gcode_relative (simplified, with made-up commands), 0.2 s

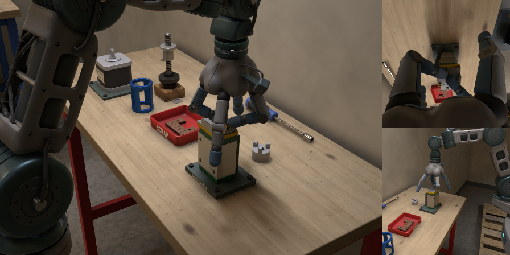R 600 -2 944, 0 0 -100, -67 74 0, 2, tips 0 -10 127, 98 0 156, 0 11 127, -99 0 156. Camera 147 -634 1396, 44 75 -50, 86 -51 -1

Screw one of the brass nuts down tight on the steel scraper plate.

G91 G1 X0.1 Y-0.2 Z-1.1 A0.0 B0.0 C0.0 S0.0
